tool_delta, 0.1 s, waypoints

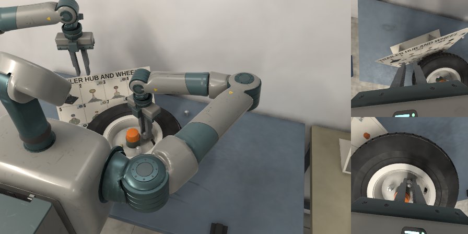R -110 924 805, 0 100 0, 75 0 -66, 18. L -364 764 985, 0 100 0, 100 0 6, 27. Base. Camera 1086, 0 72 69, 100 -1 0

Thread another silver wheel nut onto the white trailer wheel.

R499504501500500565482 L500500500500500500500 B500501500
